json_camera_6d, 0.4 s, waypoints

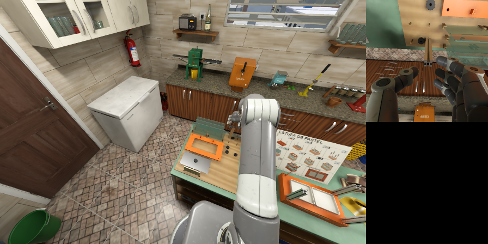R 434 20 1008, 13 44 89, -92 -27 27, 37, tips 0 -31 176, 30 28 178, 0 29 178, -30 28 178. Base. Camera 934, 0 -70 -72
{"arm": {"position": [0.434, 0.020, 1.008], "rotation": [-0.357, 0.859, -0.368, -0.925, -0.269, 0.269], "gripper": 0.037, "thumb": [0.000, -0.031, 0.176], "index": [0.030, 0.028, 0.178], "middle": [0.000, 0.029, 0.178], "ring": [-0.030, 0.028, 0.178]}, "base": [0.000, 0.000, 0.000]}

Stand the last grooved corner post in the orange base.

{"arm": {"position": [0.436, 0.049, 1.039], "rotation": [-0.343, 0.866, -0.364, -0.930, -0.259, 0.260], "gripper": 0.037, "thumb": [0.000, -0.031, 0.176], "index": [0.030, 0.029, 0.178], "middle": [0.000, 0.029, 0.178], "ring": [-0.030, 0.028, 0.178]}, "base": [0.000, 0.000, 0.000]}
